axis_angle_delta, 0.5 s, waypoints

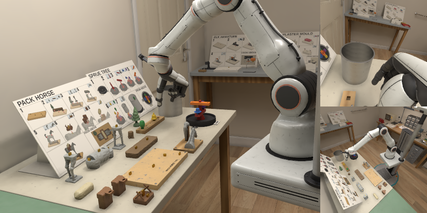R 718 -210 935, 36 -6 -93, -12 -99 2, 40, tips 21 22 177, 22 105 178, 9 62 105, -14 57 94, -31 55 84. Base. Camera -245 974 1341, 62 -73 -27, -77 -63 -8

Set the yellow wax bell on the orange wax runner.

position: 5.7 3.5 -2.3; rotation: 0.03 -0.42 -0.91 10.5; gripper: 2.3; thumb: 0.0 1.2 0.0; index: 0.0 -1.0 0.0; middle: 0.0 0.0 -0.2; ring: 0.0 0.0 -0.1; little: 0.1 0.1 -0.1
base: 0.0 0.0 0.0
